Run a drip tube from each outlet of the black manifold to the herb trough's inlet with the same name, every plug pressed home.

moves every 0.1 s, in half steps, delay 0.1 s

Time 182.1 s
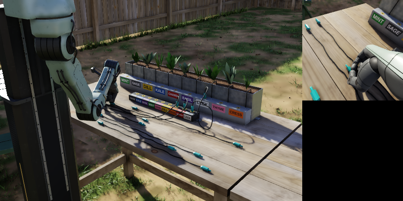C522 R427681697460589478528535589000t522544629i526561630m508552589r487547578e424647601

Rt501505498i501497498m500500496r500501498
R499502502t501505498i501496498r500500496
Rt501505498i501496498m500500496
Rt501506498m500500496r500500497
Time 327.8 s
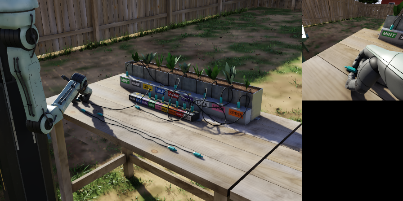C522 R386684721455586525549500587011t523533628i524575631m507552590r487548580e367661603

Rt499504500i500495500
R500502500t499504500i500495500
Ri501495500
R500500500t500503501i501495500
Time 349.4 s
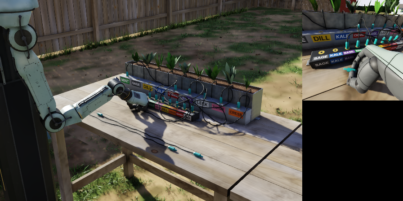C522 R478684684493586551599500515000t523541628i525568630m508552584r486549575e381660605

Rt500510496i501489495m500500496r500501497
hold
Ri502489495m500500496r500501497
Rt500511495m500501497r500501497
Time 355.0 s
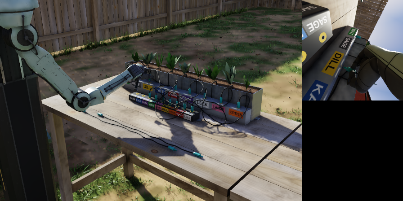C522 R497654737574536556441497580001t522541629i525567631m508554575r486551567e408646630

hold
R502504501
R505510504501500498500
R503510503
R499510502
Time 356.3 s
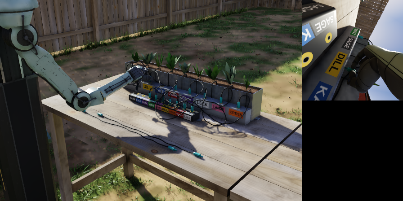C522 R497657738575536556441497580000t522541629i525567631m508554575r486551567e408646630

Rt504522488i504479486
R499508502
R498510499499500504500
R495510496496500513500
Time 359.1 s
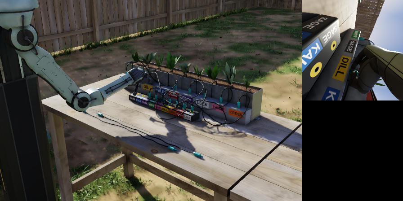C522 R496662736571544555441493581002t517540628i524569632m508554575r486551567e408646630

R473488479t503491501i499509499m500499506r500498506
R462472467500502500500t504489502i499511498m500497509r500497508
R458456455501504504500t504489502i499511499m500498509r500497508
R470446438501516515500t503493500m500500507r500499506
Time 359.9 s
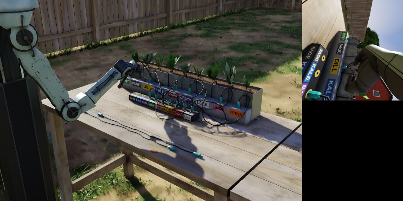C522 R487648713571558540465480592022t522527629i523585631m508553589r486548579e397654619

R532480405509550543500m500500501
R537482398513554544500
R539484391515560545500
R539488384517564545500
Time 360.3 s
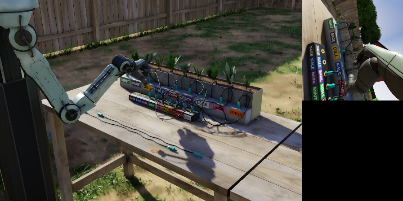C522 R494644690560578520511467594022t522528629i523585631m508553590r486548580e397654615

R540490383519566544500
R542494381523568541500
R543498379523570539500
R541500379524572535500
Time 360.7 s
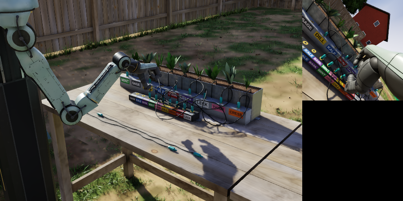C522 R501643664538592510564466569022t522528629i523585631m508553590r486548580e400654611

R541504379524574531500
R539510378524576529500
R537514378526578525500
R537516378525580521500
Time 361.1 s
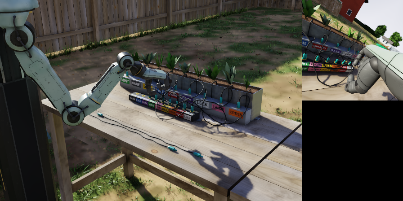C522 R509645637521597513596477516022t522528629i523585631m508553590r486548580e405653606

R537520378524584516500
R537522379521586513500
R534526381520588509500
R532530382518590504500
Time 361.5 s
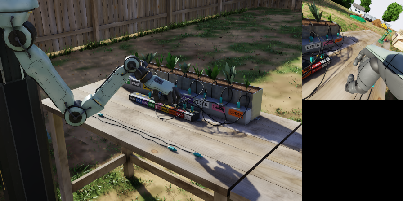C522 R517650611519596519587492452022t522528629i523585631m508553590r486548580e409651602

R530532386515590499500
R528532392513590494500
R526534399507586490500
R526534405504582489500
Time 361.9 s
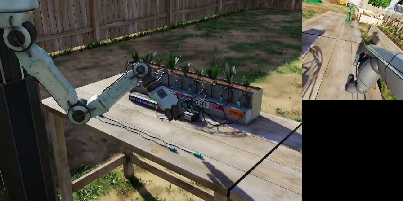C522 R524657586533593514538500407022t522528629i523585631m508553590r486548580e414648600

R524534413500578485500
R523536421497576484500
R523540428496568486500
R524546438495556488500
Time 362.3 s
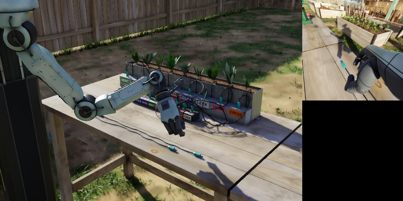C522 R529665567545589492481501402022t522528629i523585631m508553590r486548580e423643599

R522546452497542491500
R515536473497524495500
R507524490
R501512498
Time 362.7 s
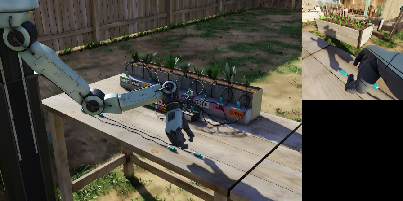C522 R533673558546586478456501410022t522528629i523585631m508553590r486548580e432636598

R498502499500500500500
R500500500
hold
R505506497t500502500i500497500
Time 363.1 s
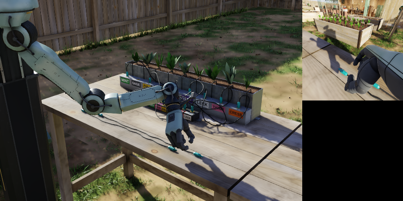C522 R534674558546586478455501410022t522528629i523585631m508553590r486548580e432636598

R522524490500502500500t500505500i500495500
R537540484i500495500
R535540484i501495500
R521534488500502500500t500502500i501495500
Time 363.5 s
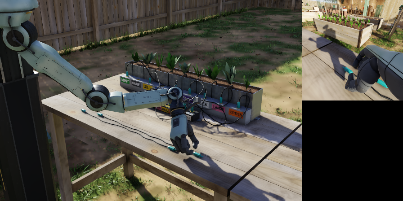C522 R539681555546586477455500411015t522532629i523580631m508553590r486548580e437631597

R509520492t500502500i501495500
R503508497t500503500i500495500
R501508498t500503500i500495500
Rt500504500i501495500
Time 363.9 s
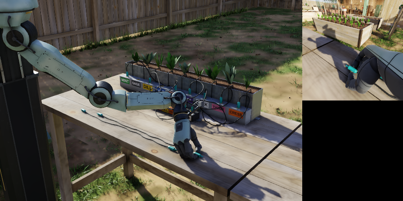C522 R541684554546586476454500411010t523534628i524574631m508553590r486548580e441627596

Ri501495500
R498506499t499503500i500495500
R498504499t499501500i500498500
R498502499t500503499i501497498m500500499r500500499
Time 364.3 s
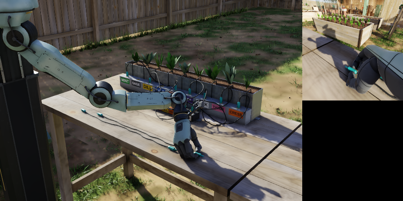C522 R541684554546586477454500411004t523538628i524568631m508553590r486548580e441627596

Rt500507497i501494496m500499496r500500496
Rt501510496i502491495
Rm500500496r500500496
Rm500500496r500500497
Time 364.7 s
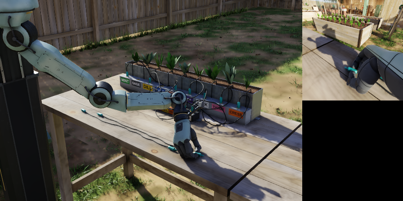C522 R541684554546586477454500411000t522540627i525567630m508552586r486548576e441627596

Rt501504499i500495498m500500496r500500497
R500500500t501505499i500494498m500500496r500501497
R500496500t501508498i501491496m500500496r500501497
R500490500t501509497m500500496r500501497
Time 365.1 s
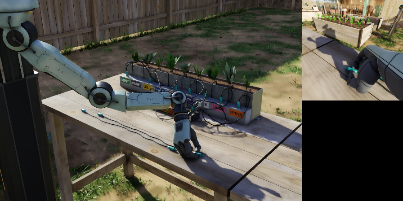C522 R541684554546586477454500411001t522540628i525567631m508552581r486549572e441627596

R499478502t502510496i502490495r500501497
R498468506501494503500t502510496m500501498
R492462518502482507500m500501498r500501498
R482460530503472511500
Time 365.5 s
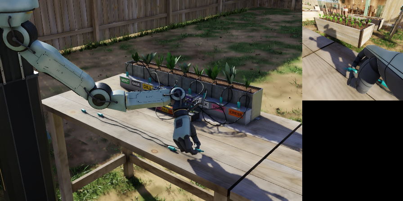C522 R541679555545587479457500410000t522540628i526566631m508553577r486550569e439629596

R476466543505460516500t502511496i501489494m500501499r500501499
R473470552506452521500t503513494i502487492
R473474558504448520500t503516493i503485491
R470474568504442520500t504518492i504483490
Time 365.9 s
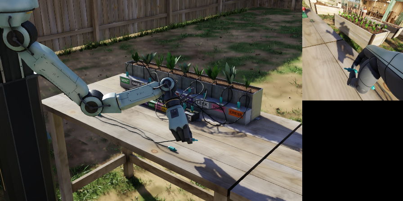C522 R535671566537593496488500401000t521540628i525566631m508554576r486551568e430637597

R467474578502434521500t504520490i504482488
R462474586500426521500t505521489i505480486
R459474594498422520500
R457474600495420517500
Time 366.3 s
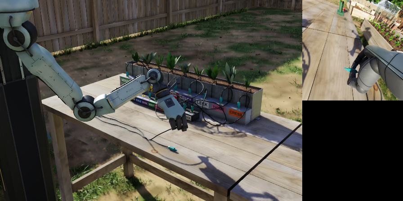C522 R526666585520597511540502408000t522541628i525566631m508554576r486551568e421644599

R454476603491416514500t504521489
R454476605489414509500
R453476609486412504500
R452478611485412501500
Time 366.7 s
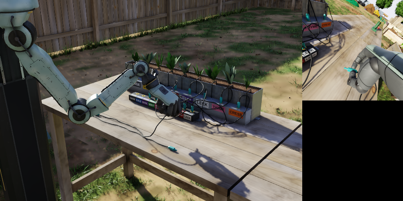C522 R515660608504600509587501451000t522541628i525566631m508554576r486551568e413649603

R450482610482414496500
R451482613482416492500
R451484614481416486500
R453488615481416481500
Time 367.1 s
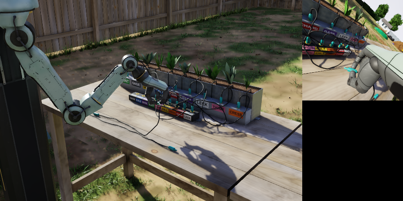C522 R504655632507600496599494515000t522541628i525566631m508554576r486551568e406652607

R453490613478418476500
R455490614480420470500
R457492614481424467500
R457496614481428462500
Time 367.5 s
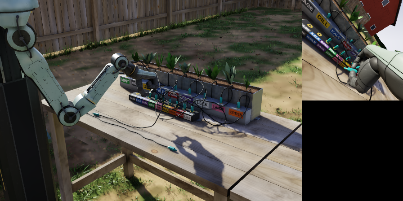C522 R495652657532594490568484571000t522541628i525566631m508554576r486551568e398655610

R459498615482430458500
R461500614483432455500
R464502612486436451500
R467506609489442450500
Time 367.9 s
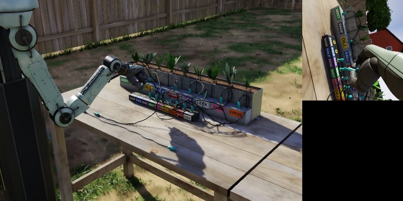C522 R487651682564577502517483597000t522541628i525566631m508554576r486551568e390657612

R475512603491448451500
R488524589492458460500
R505536564497472472500
R514544540499484483500
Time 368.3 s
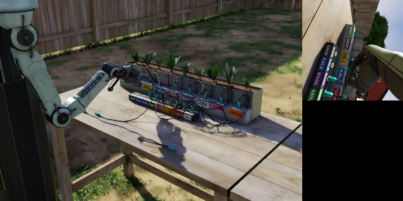C522 R483653704582553523478492597000t522541628i525566631m508554576r486551568e386658613

R519548519
R515542507
R508528502
R502514501t505520490i505481487
